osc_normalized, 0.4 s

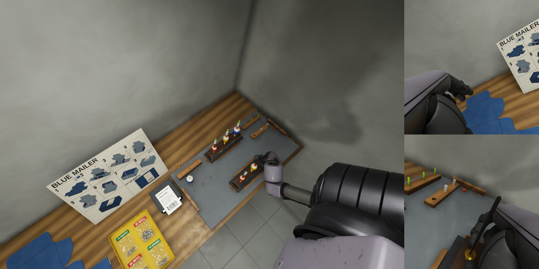R 152 -538 58, 29 -3 -96, -21 -98 -3, 10, tips 15 28 109, 22 63 110, 5 44 70, -11 41 61, -27 38 56. L 450 340 395, 0 0 -100, -100 0 0, 96, tips 15 12 123, 26 -105 124, 5 -106 125, -16 -106 122, -40 -102 103. Base. Head -54 60. Camera 199 -54 987, 29 -40 -87, -81 -58 0

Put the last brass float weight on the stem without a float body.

[0.002, -0.002, 0.155, 0.010, -0.002, -0.063, 0.75, 0.000, 0.000, 0.000, 0.003, 0.017, 0.000, 0.000, 0.000, 0.023, 0.000, -0.006, 0.022, -0.001, -0.007, 0.016, 0.000, 0.000, 0.000, 0.000, 0.000, 0.000, -1.00, 0.000, 0.000, 0.000, 0.000, 0.000, 0.000, 0.000, 0.000, 0.000, 0.000, 0.000, 0.000, 0.000, 0.000, 0.000, 0.000, 0.000, 0.000, 0.000, 0.000]
